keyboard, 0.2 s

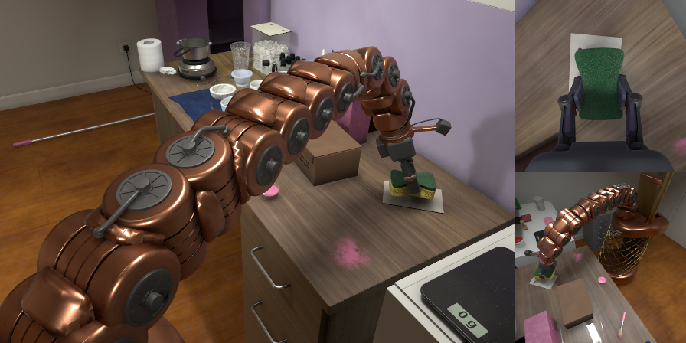R 352 584 787, 42 91 -4, -15 2 -99, 44. Camera 1393, 0 58 82, 100 1 0

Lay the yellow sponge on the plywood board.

> d10 f16 w7 e1 x1
